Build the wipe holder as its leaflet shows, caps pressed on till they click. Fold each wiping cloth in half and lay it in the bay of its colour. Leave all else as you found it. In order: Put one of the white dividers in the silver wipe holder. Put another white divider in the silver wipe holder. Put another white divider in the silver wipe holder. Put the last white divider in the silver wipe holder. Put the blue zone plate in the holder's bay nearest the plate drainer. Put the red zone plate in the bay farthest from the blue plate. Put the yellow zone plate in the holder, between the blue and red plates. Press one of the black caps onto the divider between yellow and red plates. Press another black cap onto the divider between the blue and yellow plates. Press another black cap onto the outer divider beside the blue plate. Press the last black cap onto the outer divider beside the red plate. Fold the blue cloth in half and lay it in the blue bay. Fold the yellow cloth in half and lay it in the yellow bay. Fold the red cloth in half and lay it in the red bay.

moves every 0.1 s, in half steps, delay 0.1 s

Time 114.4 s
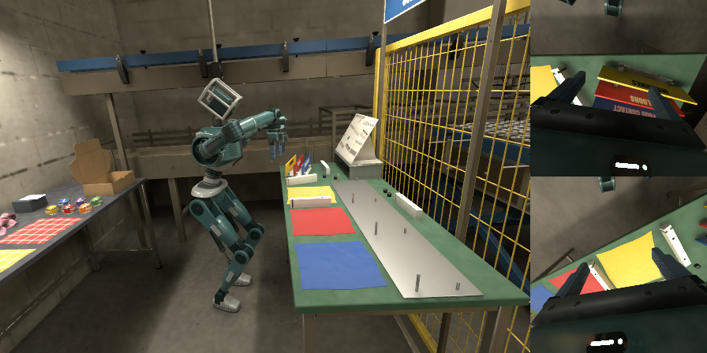C517 R513587607500600499527501596110e465543548 L524604690501600499527500596110e510561764

hold
B503499502
B512496507
B524493513
B536490519
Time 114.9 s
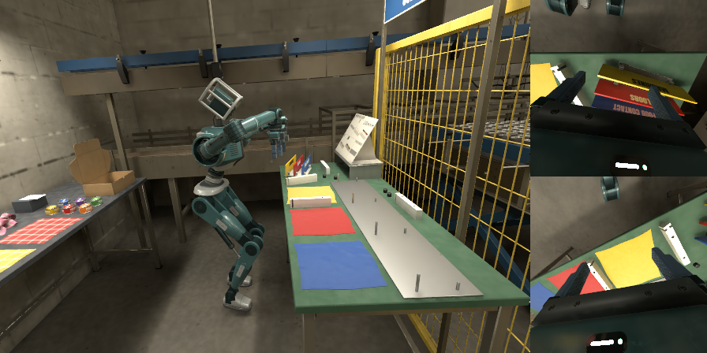C517 R516587606500600499526501597110e468543547 L527604690501600499525501597110e511561763

B546487524
B553485528
B557484530
B560484532
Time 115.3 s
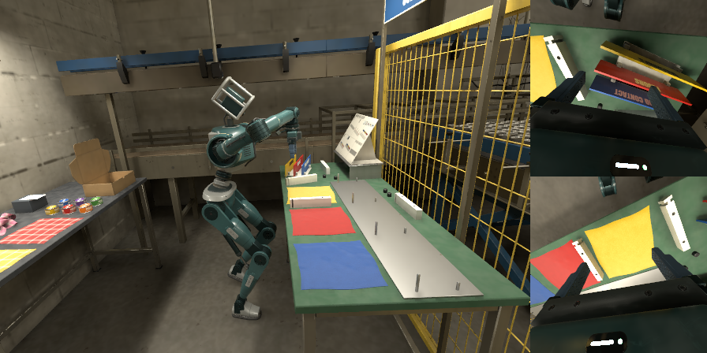C517 R539587602500600499518501598110e494543541 L544604686501600499518500598110e521561759

B560484532
B556485530
B551486527
B544488524
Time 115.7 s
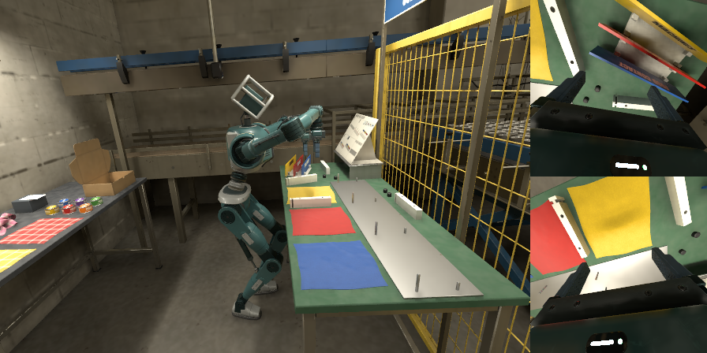C517 R568587600500600499508501600110e529543534 L564604684501600500508500600110e535561755

B534490519
B523493513
B511497506
hold
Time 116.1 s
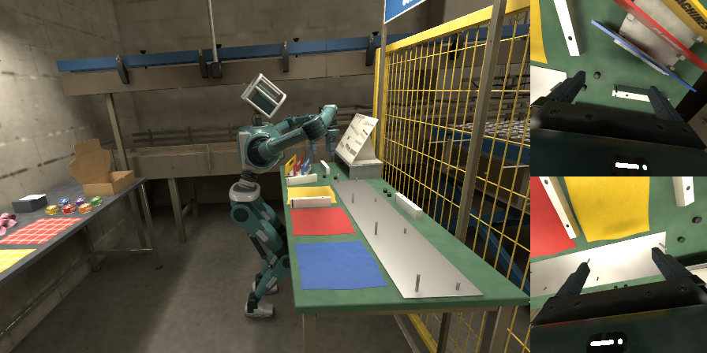C517 R584587601500600499503501600110e551543532 L575604684501600500503500600110e543561753

hold
hold
hold
hold
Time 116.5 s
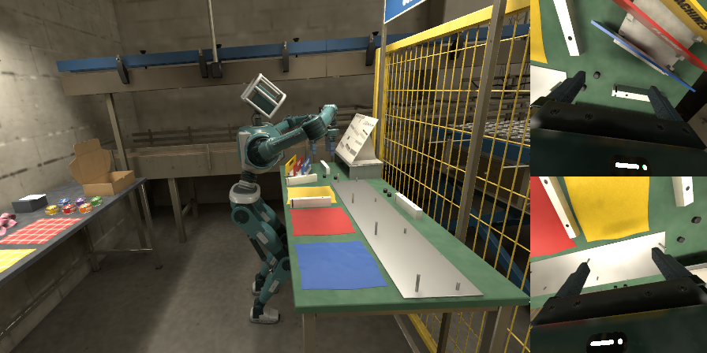C517 R583587601500600499503501600110e551543533 L575604684501600500503500600110e544561753

hold
hold
L508496500500500492500
L516490501499500484500
L524486501500500477500
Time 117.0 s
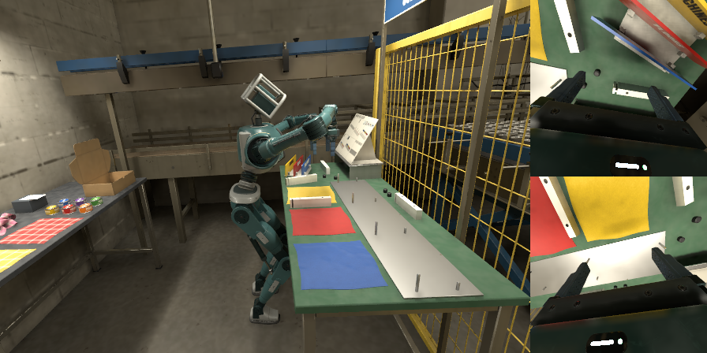C517 R583587601500600499503501600110e552543533 L576604684505600499503500600110e543561753

L531482503500500469500
L534480503500500466500
L534480503500500466500
L534478503500500466500
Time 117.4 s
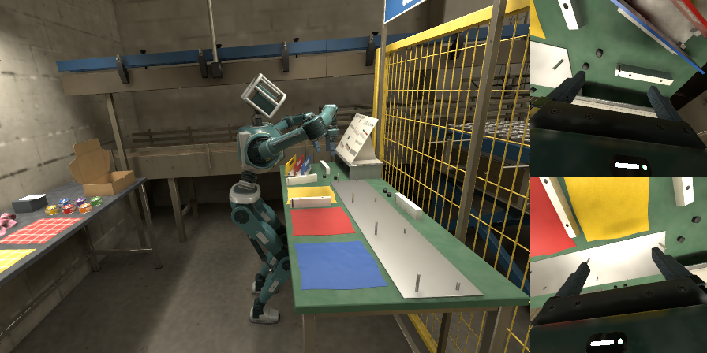C517 R583587601500600499503501600110e552543532 L583599685528596499503500600110e541561754

L534478503497500466500
L534478503499500467500
L534478503500500466500
L534478503500500466500
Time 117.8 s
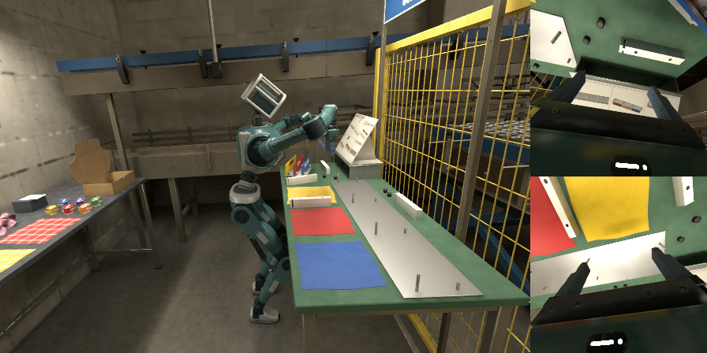C517 R583587601500600499503501600110e552543532 L591594686551586498503500600110e538561756

L531478503500500466500
L531476503500500466500
L531476503499500467500
L525480503499500473500e487500507
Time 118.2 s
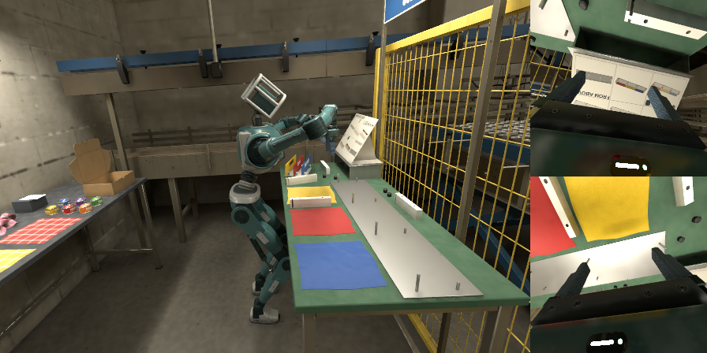C517 R583587601500600499503501600110e552543532 L598589686572569498503500600110e536563758

L518486501500500480500
hold
L501498499500500497500
L500500500
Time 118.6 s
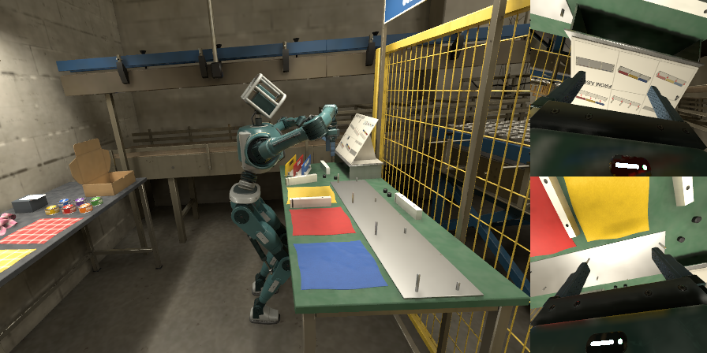C517 R583587601500600499503501600110e552543532 L601587686580560498503500600110e534563759

hold
L500502500500502500500
L500504503503506503500
L499510507507512507495
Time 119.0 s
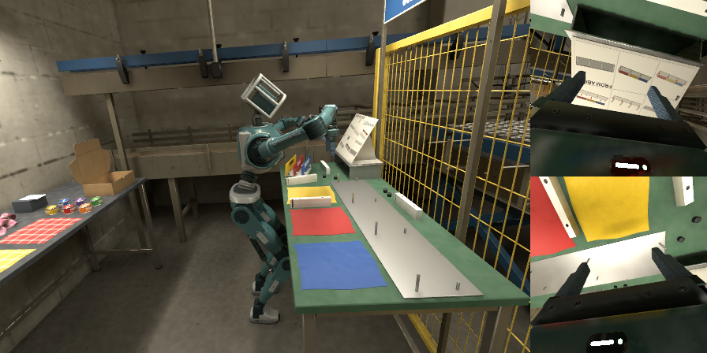C517 R583587601500600499503501600110e552543533 L601587686580560497504499600110e534564759

L499518510510520510500
L497524511511526514492
L497526511513528516500
L497526511514528514497
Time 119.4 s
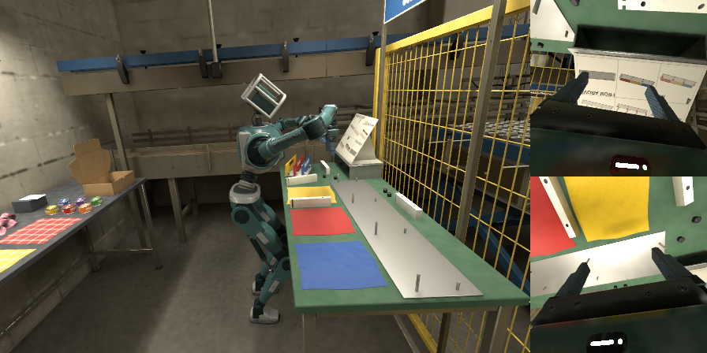C517 R583587601500600499503501600110e552543532 L601591689573567490521492598101e529565761

L499526513514528514500
L497526514514528514496
L497524514514528514500
L497524514514528514496
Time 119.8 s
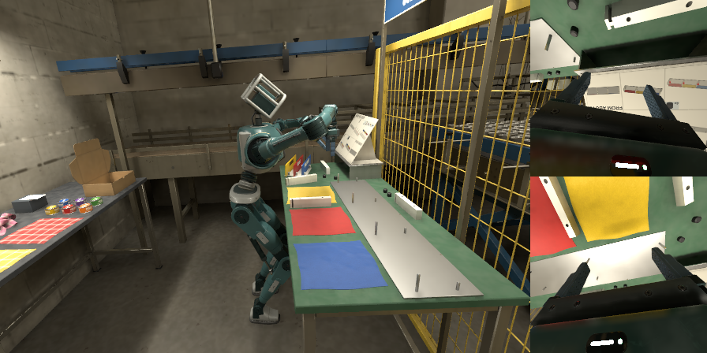C517 R583587601500600499503501600110e552543532 L600597692562576483542485589094e525567763

L497526514514528514500
L496526516514528514497
L496524516514528514500
L496524516514528514496
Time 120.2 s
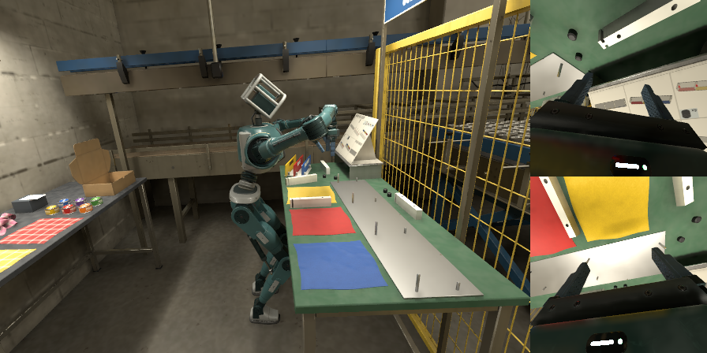C517 R583587601500600499503501600110e552543532 L600602695550584480562482576087e525568764

L496524516514528514500
L496524516514528514496
L496524516514528514500
L496524516514528514496
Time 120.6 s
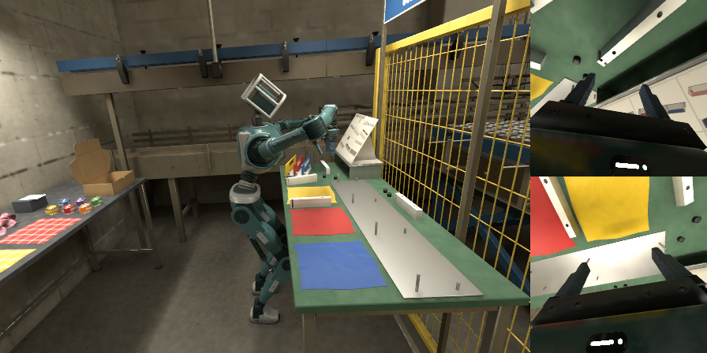C517 R583587601500600499503501600110e552543532 L599608698536591480579482558079e526568763

L497524517514528514500
L496524518514528514497e517492492
L496524518514528514500
L497522517514528514496
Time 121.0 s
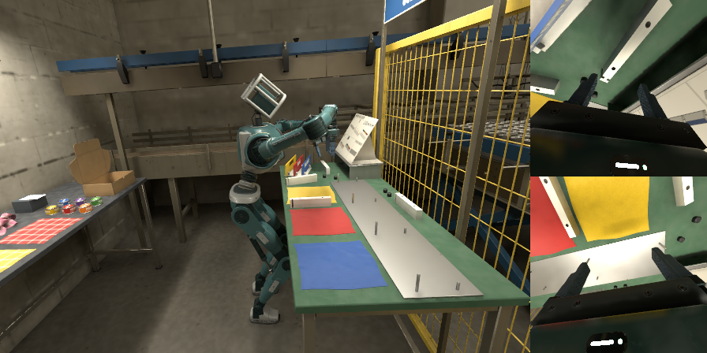C517 R583587601500600499503501600110e552543533 L598613702521596484592486538072e530568761

L496524518516528516500
L497522520516528513496
L496522518516528513500
L496522518514526514500
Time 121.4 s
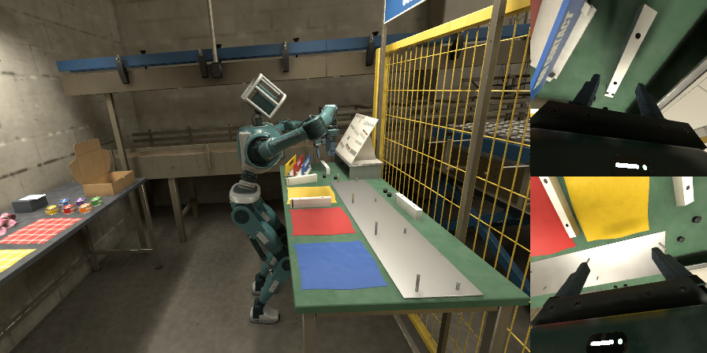C517 R583587601500600499503501600110e552543532 L597618706508599492599493515064e534568759

L499518516511522511500
L500512511507516507500
L499506504504508504500
hold
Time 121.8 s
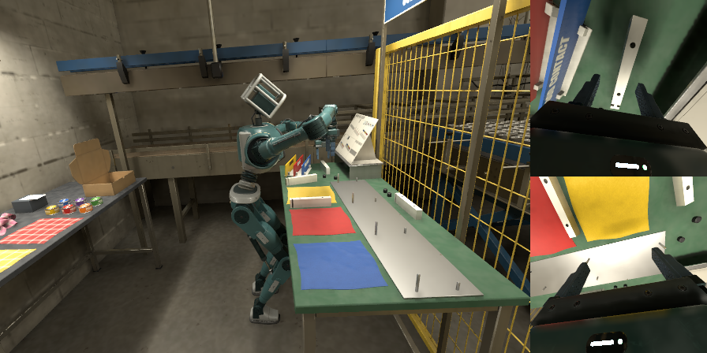C517 R583587601500600499503501600110e552543532 L597622709500600499600500500064e538568757

L500500500
hold
L503502503500500500491
L507520513
L513542521501498499489
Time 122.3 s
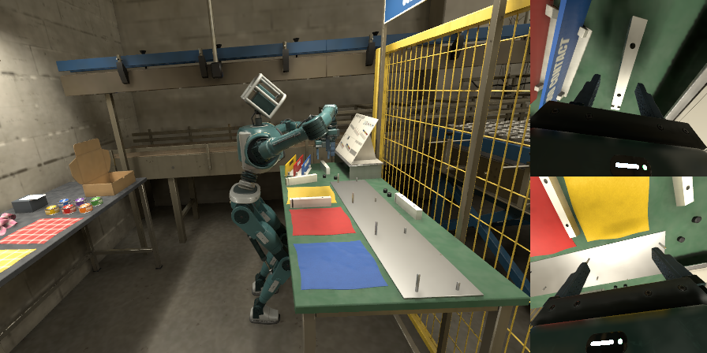C517 R583587601500600499503501600110e552543532 L597622709499600500600501500058e538568757

L511552523
L508554517499500499494
L506556508
L503554503e507510499
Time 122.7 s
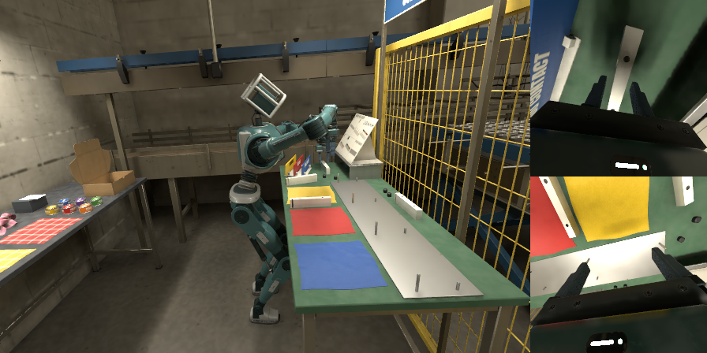C517 R583587601500600499503501600110e552543532 L599633714500600500600500500040e538571757

L500532500
hold
L499500501
hold
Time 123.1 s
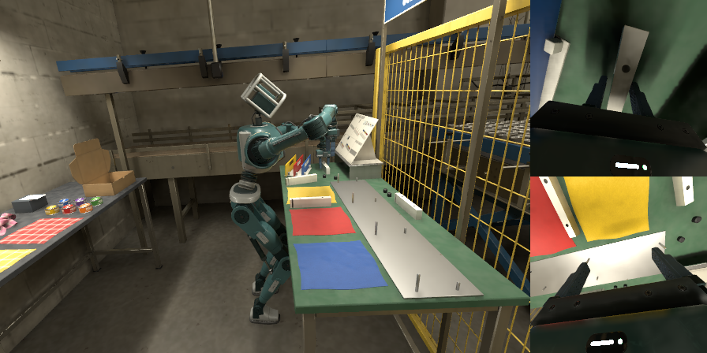C517 R583587601500600499503501600110e552543532 L600640714500600500600500500040e538573757

L500500500500500500460
hold
hold
hold
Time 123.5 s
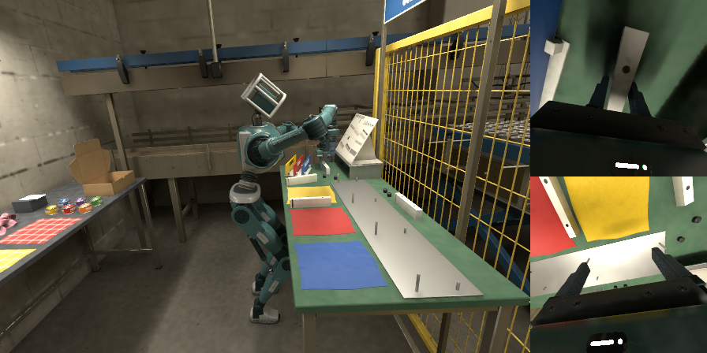C517 R583587601500600499503501600110e552543532 L600640714500600500600500500030e538573757

hold
hold
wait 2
L500478500
L500454497501498501500
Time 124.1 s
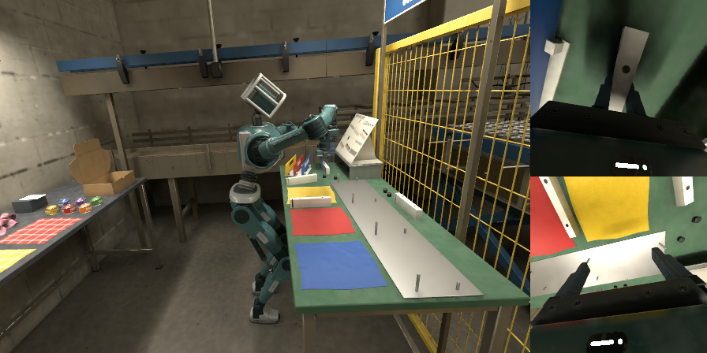C517 R583587601500600499503501600110e552543532 L600640714500600500600500500024e538573757

L500432480500494500500
L497422460500490500500
L494434438500484500500
L493456417500476500500e541478470
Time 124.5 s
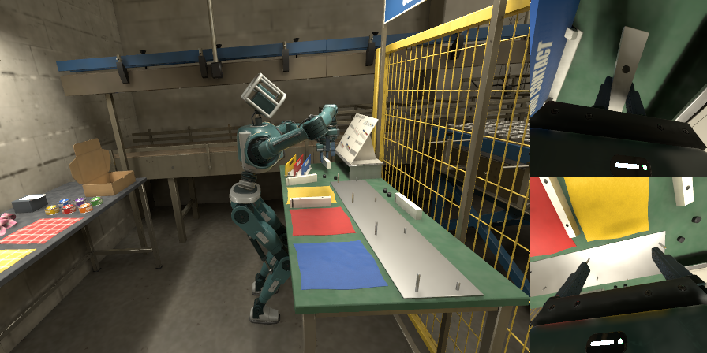C517 R583587601500600499503501600110e552543532 L599627710500600500600500505024e539569756

L492468407500474500500e547474462
L490472402500474500500
L490474405500472500500
L490474405500472500500
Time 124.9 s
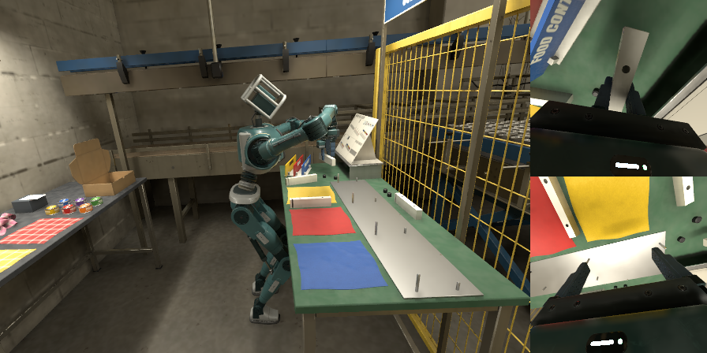C517 R583587601500600499503501600110e551544533 L597619690500600501597500524024e549565749

L493476408500470500500
L494478415500468500500
L497486432500466500500
L501492448499464499500e524484462
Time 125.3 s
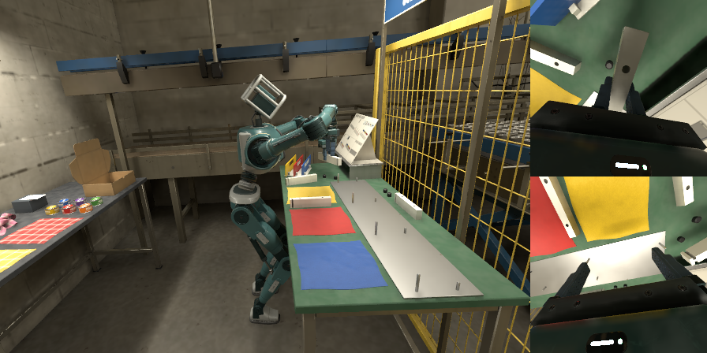C517 R583587601500600499503501600110e551543533 L595614670500600501589500545024e560561736

L501496459499464499500
L501500465499464499500
L503502466500464500500
L506500466500464500500
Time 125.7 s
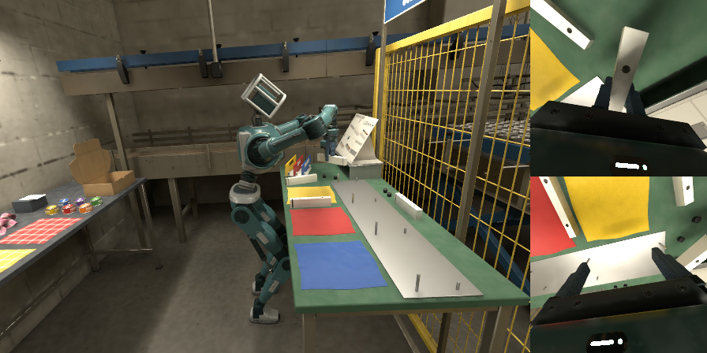C517 R583587601500600499503501600110e552543533 L595613659500600501573500568024e565559728

L504498467499464499500
L503498466499466499500
L503498466499466499500
L504500467500464500500e511490469
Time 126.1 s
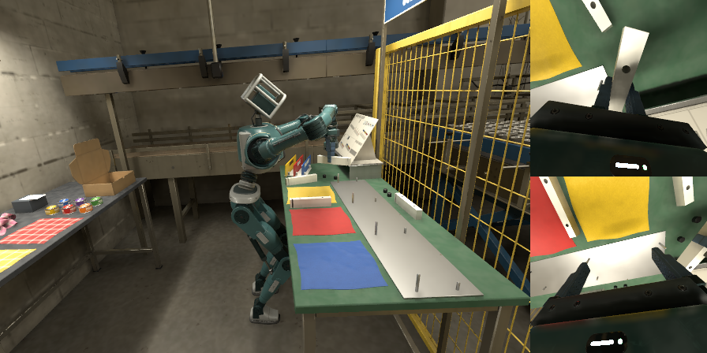C517 R583587601500600499503501600110e552543533 L596613652500600500551500586024e568558722

L511500472501464499500
L518498476500464497500
L524498482499464499500
L528498489500466500500
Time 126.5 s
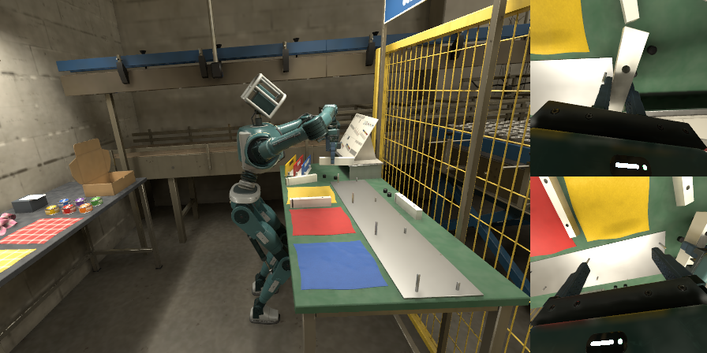C517 R583587601500600499503501600110e552543533 L598613645500600501525499597024e570556715

L525498494500474500500
L518500496499482499500
L510500499499490499500
hold
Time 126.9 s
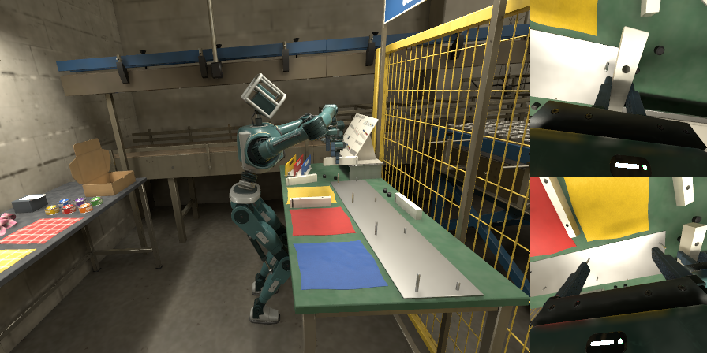C517 R583587601500600499503501600110e552543533 L603613643500600500505500600024e571557712

L500498500
L500498500501500499500
hold
hold
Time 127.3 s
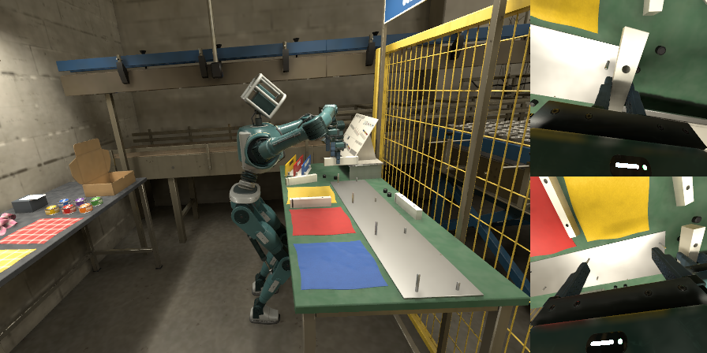C517 R583587601500600499503501600110e552543532 L604613643500600500503500600024e571557712

L506502494
L513504487
L518508482
L523510477500498500500
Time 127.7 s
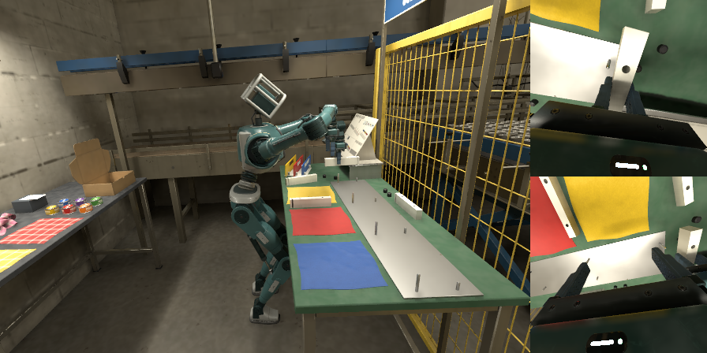C517 R583587601500600499503501600110e552543532 L605614642500600500503500600024e572557710

L525514477
L527516479
L521524484e506506475
L517528492
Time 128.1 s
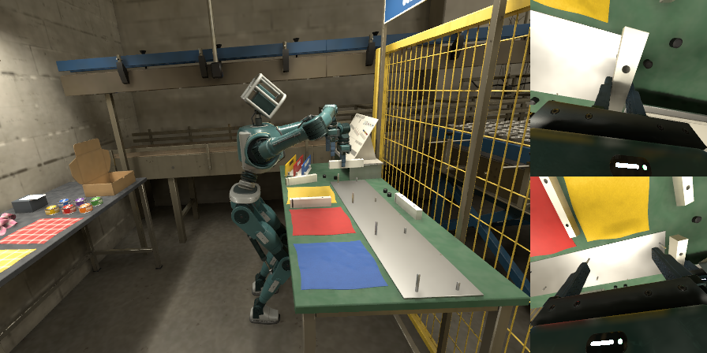C517 R583587601500600499503501600110e552543532 L611617637500600501502499600024e574560703

L511522497
L507518499
L503510500
hold
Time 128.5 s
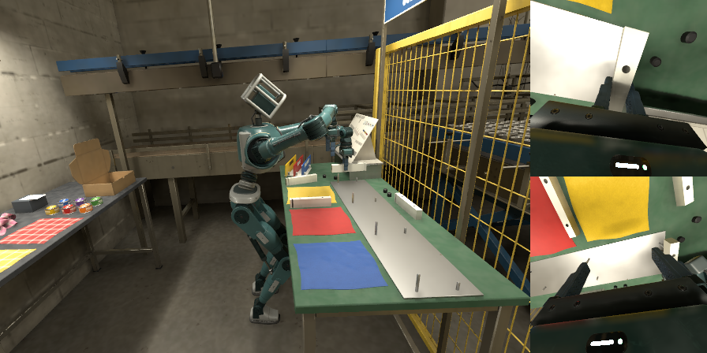C517 R583587601500600499503501600110e552543533 L613622636500600500502500600024e575562700

hold
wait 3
L500502500
L501506499
L501508499
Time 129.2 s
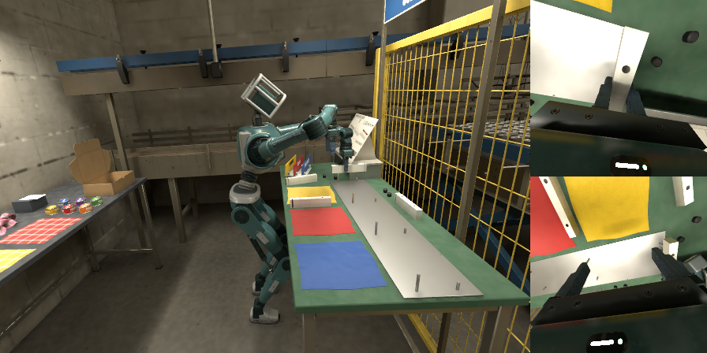C517 R583587601500600499503501600110e552543533 L614623636500600500502500600024e575562701

L500508500
L500510500
L500510500
L500510500
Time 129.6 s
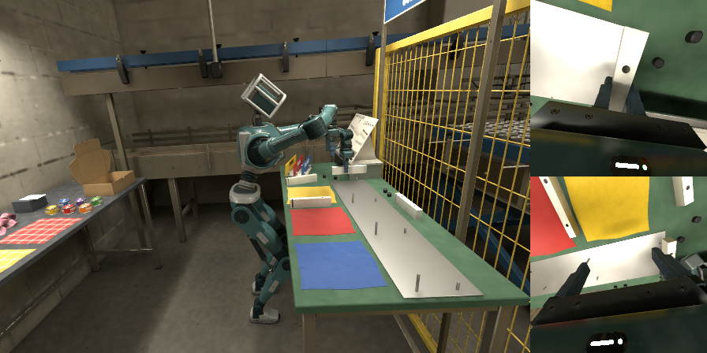C517 R583587601500600499503501600110e552543533 L614626636500600500502500600024e575563700

L501510501
L501510501
L500510500
L500510500
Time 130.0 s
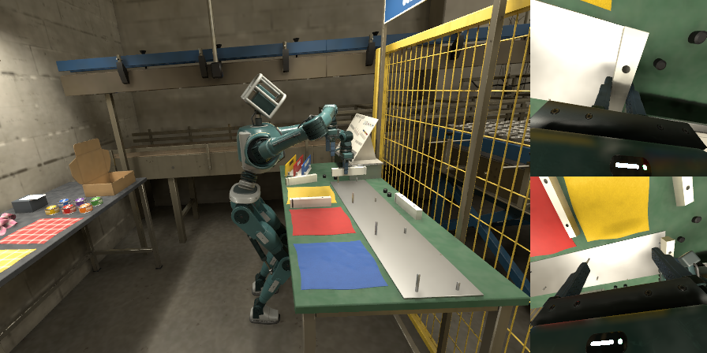C517 R583587601500600499503501600110e552543533 L614628636500600500502500600024e575565700

L500510500
L500510500
L500510500
L501510499
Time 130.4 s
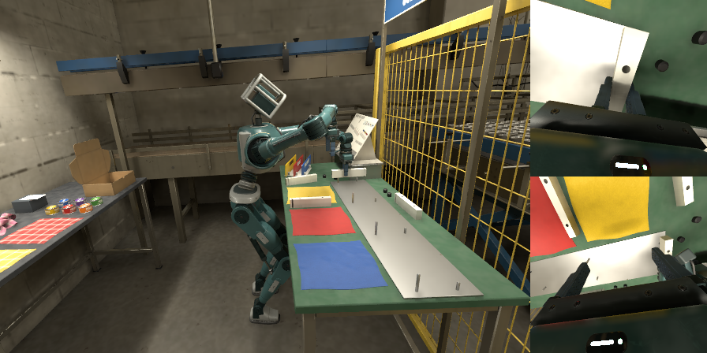C517 R583587601500600499503501600110e552543533 L614630636500600500502500600024e575566700

L501508499
L501508501
L501510501
L500510500
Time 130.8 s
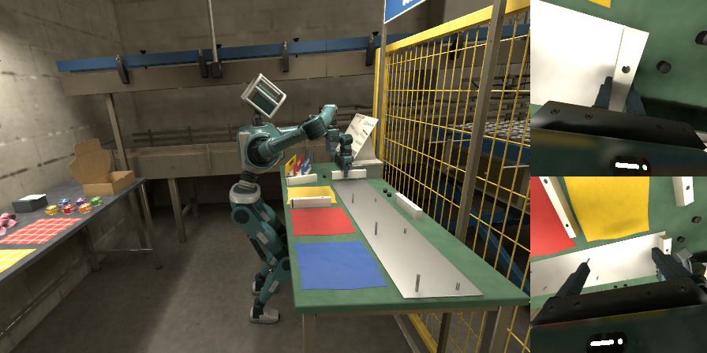C517 R583587601500600499503501600110e552543533 L614633636500600500502500600024e575567700

L501510499
L500510500
L500510500
L500510500
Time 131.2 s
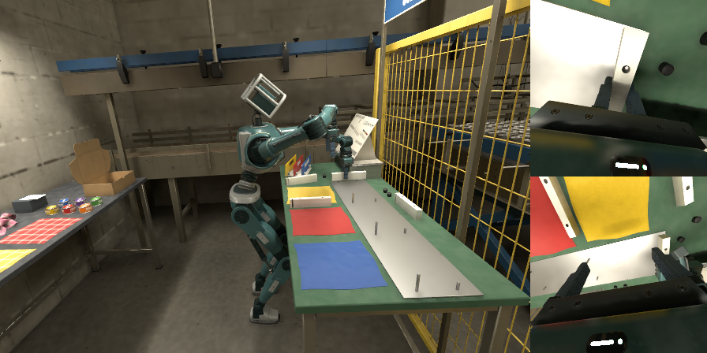C517 R583587601500600499503501600110e552543533 L614635636500600500502500600024e575569700

L500510500
L500508500
L500508500
L500510500
